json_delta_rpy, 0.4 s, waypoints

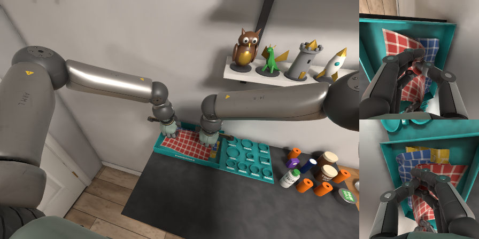R 613 41 76, 40 0 -92, -92 -1 -40, 0, tips 0 -8 143, 23 -6 143, 0 7 148, -23 -7 143. L 616 218 76, 40 1 -92, 92 -1 40, 0, tips 0 3 142, 23 0 143, 0 -12 148, -23 0 144. Base. Camera 135 27 649, 69 22 -69, 31 -95 0

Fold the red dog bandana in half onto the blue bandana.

{"right": {"position": {"x": 18.9, "y": -0.3, "z": -8.5}, "rotation": {"roll": 0.2, "pitch": -0.5, "yaw": -0.1}, "thumb": {"thumb_x": 0.0, "thumb_y": 10.9, "thumb_z": -5.4}, "index": {"index_x": 0.0, "index_y": 0.3, "index_z": 0.0}, "middle": {"middle_x": 0.0, "middle_y": -13.0, "middle_z": -5.4}, "ring": {"ring_x": 0.0, "ring_y": -0.5, "ring_z": -0.3}}, "left": {"position": {"x": 19.4, "y": -0.1, "z": -9.1}, "rotation": {"roll": -0.2, "pitch": -0.8, "yaw": 0.0}, "thumb": {"thumb_x": 0.0, "thumb_y": -9.5, "thumb_z": -5.0}, "index": {"index_x": 0.0, "index_y": 0.0, "index_z": -0.1}, "middle": {"middle_x": 0.0, "middle_y": 12.6, "middle_z": -4.8}, "ring": {"ring_x": 0.0, "ring_y": 0.5, "ring_z": -0.7}}, "base": {"forward": 0.1, "left": 0.0, "turn_left": 0.0}}
